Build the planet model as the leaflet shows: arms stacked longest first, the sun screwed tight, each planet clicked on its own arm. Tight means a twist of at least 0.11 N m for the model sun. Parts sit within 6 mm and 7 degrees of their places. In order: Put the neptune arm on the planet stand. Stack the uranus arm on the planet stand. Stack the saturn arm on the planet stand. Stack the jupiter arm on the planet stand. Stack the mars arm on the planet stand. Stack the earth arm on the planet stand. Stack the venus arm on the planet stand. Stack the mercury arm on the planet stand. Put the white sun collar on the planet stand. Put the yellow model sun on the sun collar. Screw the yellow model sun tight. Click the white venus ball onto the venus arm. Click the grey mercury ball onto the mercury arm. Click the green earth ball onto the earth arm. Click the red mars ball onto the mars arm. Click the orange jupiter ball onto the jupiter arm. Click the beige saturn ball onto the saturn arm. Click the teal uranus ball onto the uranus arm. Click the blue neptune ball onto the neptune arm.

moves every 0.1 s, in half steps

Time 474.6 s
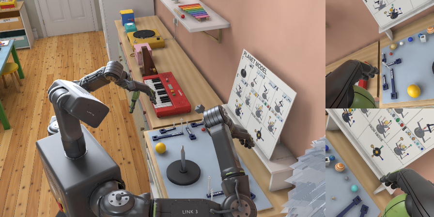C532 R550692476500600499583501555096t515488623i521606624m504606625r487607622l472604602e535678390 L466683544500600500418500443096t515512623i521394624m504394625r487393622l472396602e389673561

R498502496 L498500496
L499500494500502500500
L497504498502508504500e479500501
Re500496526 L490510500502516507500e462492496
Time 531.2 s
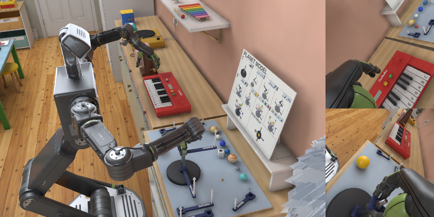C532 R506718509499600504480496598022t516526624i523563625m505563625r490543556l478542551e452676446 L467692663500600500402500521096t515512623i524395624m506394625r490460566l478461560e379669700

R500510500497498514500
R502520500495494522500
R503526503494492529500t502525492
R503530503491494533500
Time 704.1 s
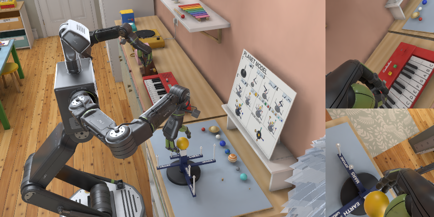C532 R506708508537589528428546448060t515510624i524584626m507584625r490540566l479539560e453664460 L463694674500600500402500520000t515457624i524449625m505449625r490459561l478460555e374667710

hold
hold
R498498502500506500500t500505500i500495500m500495500
R498498502500514500500
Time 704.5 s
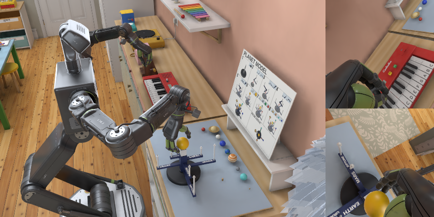C532 R506708508537589528428546449058t515510624i524584626m506583625r490540566l479539560e453664460 L463694674500600500402500520000t515457624i524449625m505449625r490459561l478460555e374667710

R497498503500536500500t500505500i500495500m500495500e502490502
R497498505500562500500t500504500i500495500m500495500
R499498506500590500500t500504500i500495500m500495500
R498500508500608500500t500499500i500494500m500495500
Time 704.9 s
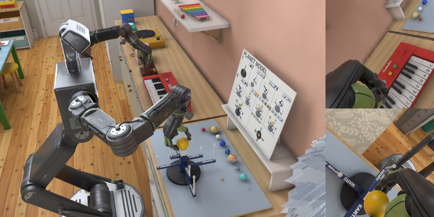C532 R505708509545589509413546484048t515515624i524577626m507578625r490540566l479539560e454663461 L463694674500600500402500520000t515457624i524449625m505449625r490459561l478460555e374667710

R500498508500618500500t501501500i499499500m500499500
R502498509500620500500t501507499i499498499m500498499r500500499l500500499e503496503
R507498508500620500500t501511499i499495499m500496499r500500497l501500497e502492502
R507498508502620500500t501511499m500494499e498494500
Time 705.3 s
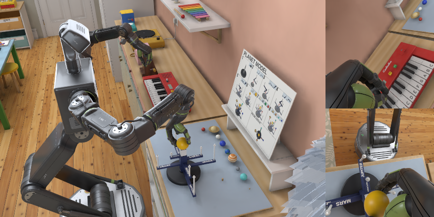C532 R506708509535589472431545557046t515516624i524577625m507578625r490540565l479539559e456662462 L463694674500600500402500520000t515457624i524449625m505449625r490459561l478460555e374667710

R507498506502620500500t500511499i499492499m499493499r500500497l501501497e495498497
R508498502500620500500r500500497l501501497e491498494
R510498500500620500500
R511500498500618498500r500500497l500500498
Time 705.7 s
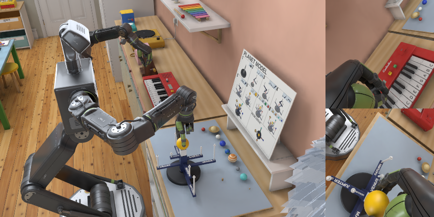C532 R506708510499589455501545589045t515516624i524577625m506577625r490540561l479540555e454662461 L463694674500600500402500520000t515457624i524449625m505449625r490459561l478460555e374667710

R509500496500618498500r500500497l500500498
R508498493500620500500
R508498491500620500500r500501498l500501498e486496491
R504500491500618500500e486496491
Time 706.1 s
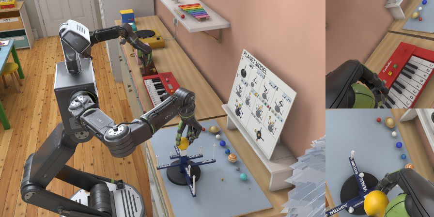C532 R507708510468589469563545564045t515516624i524576625m506577625r491540558l479540553e452662460 L463694674500600500402500520000t515457624i524449625m505449625r490459561l478460555e374667710

R503498488500620500500e486498491
R501498488500620500500t499511498i500494499r499501499l500501499e489498494
R498498489500620500500e489498494
R496498489500620500500e495500497
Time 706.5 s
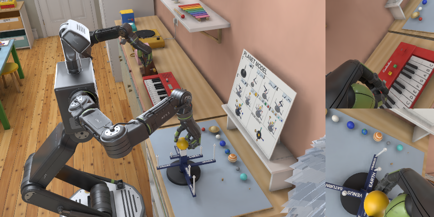C532 R507708509456589510587546482045t515516624i524576625m506577625r490541557l478541551e449662458 L463694674500600500402500520000t515457624i524449625m505449625r490459561l478460555e374667710

R494498489500620500500m500494498r500501499e495498497
R491498492500618500500
R489498494500618502500
R489498496500620502500
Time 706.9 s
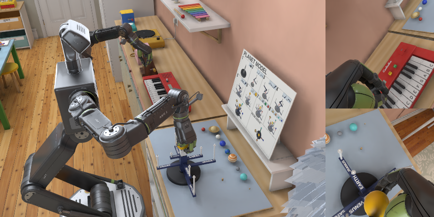C532 R507708508479589541541546421045t515516624i524576625m506577625r490542556l478542551e449662458 L463694674500600500402500520000t515457624i524449625m505449625r490459561l478460555e374667710

R488498497500620500500
R488498499500616500500e507490506
R489498502500600500500
R491498502500578500500
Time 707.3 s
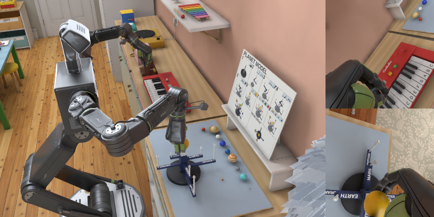C532 R506708508516589543469546417045t514516624i524576625m506576625r490542556l478542551e451660459 L463694674500600500402500520000t515457624i524449625m505449625r490459561l478460555e374667710

R496498501500544500500
hold
hold
R498498500
Rt500509499i499496499m500496499r500501500
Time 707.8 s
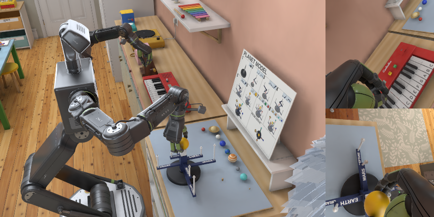C532 R506708508524589540454546424045t514516624i524576625m506577625r490542556l478542551e451660459 L463694674500600500402500520000t515457624i524449625m505449625r490459561l478460555e374667710

R498498500500494500500t500503500i500499500m500499500
R498498500500486500500t500499500i500501500m500501500r500499500
R500498498500464500500t500497500i500503500m500503500r500499500
R504498499500438500500t499495500i500505500m500505500
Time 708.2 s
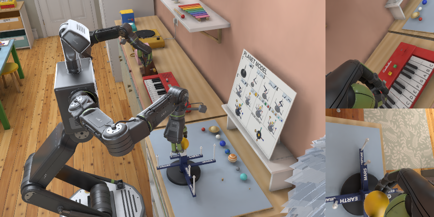C532 R506708508518589543464546419049t515514624i524577625m506578625r490542556l478542551e451661459 L463694674500600500402500520000t515457624i524449625m505449625r490459561l478460555e374667710

R506498499500410500500t500494500i500507500m500506500r500500503l500500503
R508498500500392500500t500496500r500499504l500499503e491502494
R508498500500384500500t501499500r500499507l501497504e489498494
R508498502500382498500l501498505
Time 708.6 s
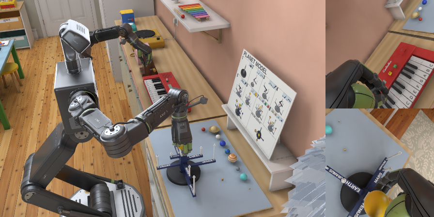C532 R506708508484588544529547417060t514509624i524584625m506584625r490541561l478540554e449661458 L463694674500600500402500520000t515457624i524449625m505449625r490459561l478460555e374667710

R507498506500380498500r500500504l500500503
R507498508500380498500r500500502l500500503
R504498509500382500500r500500502
R500498510498382500500e503494503
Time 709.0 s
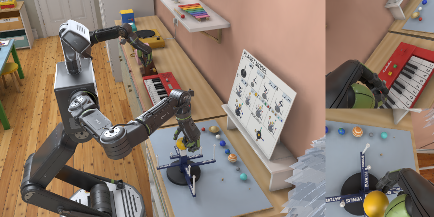C532 R507708509457589517583546470060t515510624i524584625m506584625r490540565l479539558e450663458 L463694674500600500402500520000t515457624i524449625m505449625r490459561l478460555e374667710

R498498510500380498500l500500501
R498498510500380498500
R496500509500380498500
R492498509500380498500
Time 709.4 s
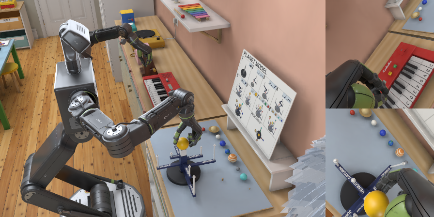C532 R507708509461589478576545546060t515510624i524584625m506584625r490540566l478539559e451662459 L463694674500600500402500520000t515457624i524449625m505449625r490459561l478460555e374667710

R491498504500380500500e512498509
R491498504500380500500e510492508
R489498502500380500500
R488498499500380498500
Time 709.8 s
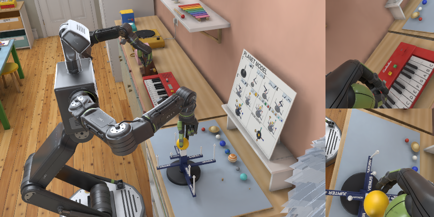C532 R506708510493589456512545589060t515510624i524584625m506584625r490540566l478539559e454662461 L463694674500600500402500520000t515457624i524449625m505449625r490459561l478460555e374667710

R488500497500382498500
R491498496500382500500
R491498494500380500500e507498506
R491500492500382500500e502494502
